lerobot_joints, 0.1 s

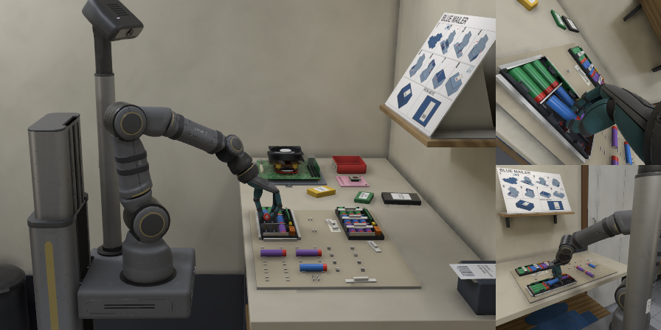R joints -23 -17 8 133 -33 37 51, 381 129 54, 1 -9 -100, 100 0 1, 13, tips 12 26 104, 20 51 106, 5 51 105. Torso joints 386. Base. Camera 264 -1561 668, 3 96 -27, 100 -3 1
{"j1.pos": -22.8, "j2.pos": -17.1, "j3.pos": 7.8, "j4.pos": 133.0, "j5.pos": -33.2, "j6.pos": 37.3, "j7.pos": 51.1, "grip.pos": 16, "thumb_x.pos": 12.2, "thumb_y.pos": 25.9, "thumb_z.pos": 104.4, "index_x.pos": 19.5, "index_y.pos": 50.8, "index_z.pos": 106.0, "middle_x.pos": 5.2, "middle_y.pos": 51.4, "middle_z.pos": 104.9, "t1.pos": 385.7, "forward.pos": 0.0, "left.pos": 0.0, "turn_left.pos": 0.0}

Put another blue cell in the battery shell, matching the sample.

{"j1.pos": -22.9, "j2.pos": -16.9, "j3.pos": 7.8, "j4.pos": 132.7, "j5.pos": -32.8, "j6.pos": 37.8, "j7.pos": 51.3, "grip.pos": 1, "thumb_x.pos": 14.2, "thumb_y.pos": 42.6, "thumb_z.pos": 98.5, "index_x.pos": 18.0, "index_y.pos": 41.0, "index_z.pos": 102.8, "middle_x.pos": 5.3, "middle_y.pos": 44.3, "middle_z.pos": 102.0, "t1.pos": 385.8, "forward.pos": 0.0, "left.pos": 0.0, "turn_left.pos": 0.0}
